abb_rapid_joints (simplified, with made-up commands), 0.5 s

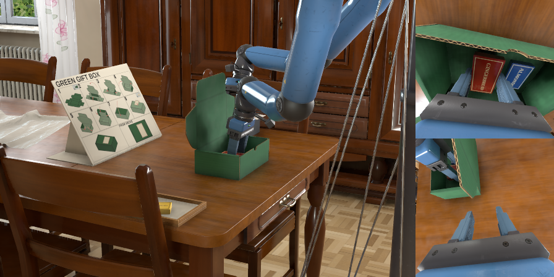R joints 13 37 54 31 -104 70, 608 -224 124, -11 54 -84, 98 19 0, 50. L joints -37 16 78 -8 -85 44, 491 -50 37, 20 3 -98, -13 99 0, 55. Torso joints 706. Base. Camera -587 1659 636, 55 -79 -26, -82 -57 0
T_ROB_R: MoveAbsJ [13.0,37.0,54.0,30.9,-103.8,70.0], v10, fine, tool0;
T_ROB_R: g_MoveTo 50.0;
T_ROB_L: MoveAbsJ [-36.7,16.2,77.6,-8.3,-85.5,44.2], v10, fine, tool0;
T_ROB_L: g_MoveTo 55.3;
Set_torso [705.7];
Set_base [0.0,0.0,0.0];

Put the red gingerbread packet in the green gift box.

T_ROB_R: MoveAbsJ [13.0,37.2,53.6,30.9,-103.7,69.9], v10, fine, tool0;
T_ROB_L: MoveAbsJ [-36.5,16.3,74.3,-8.3,-82.0,44.6], v40, fine, tool0;
T_ROB_L: g_MoveTo 50.7;
